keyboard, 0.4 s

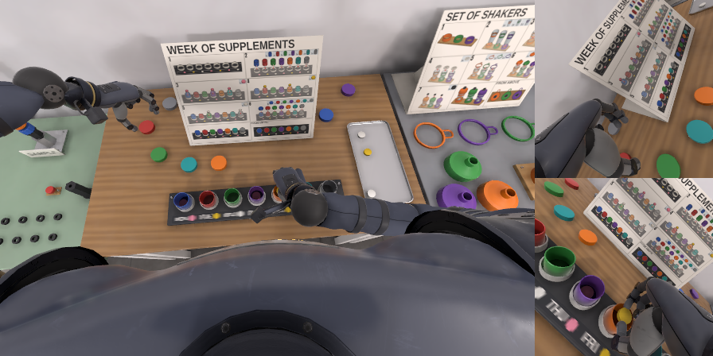R 40 628 202, 0 100 0, -27 0 96, 11, tips 18 28 106, 18 64 108, 7 44 68, -10 41 60, -22 40 54. L -345 522 382, 0 100 0, -57 0 -82, 58, tips 15 -10 124, 24 -83 126, 6 -83 125, -10 -40 66, -21 -39 60. Base. Head -6 69. Camera 675, 0 93 36, 100 0 0

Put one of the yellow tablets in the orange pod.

R> z6 thumb 0 -6 1 index -1 6 1 L> x1
